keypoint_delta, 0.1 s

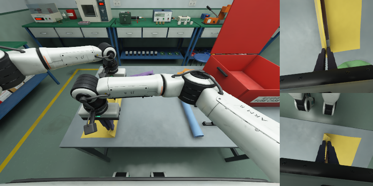R -139 435 175, 0 100 0, -100 0 0, 8. L -139 435 392, 0 100 0, -100 0 0, 7. Base. Head 0 48. Camera 1298, 0 74 67, 100 0 0

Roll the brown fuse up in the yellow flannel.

R490504500494500500503500500 L490504500505500500496500500 B500500500
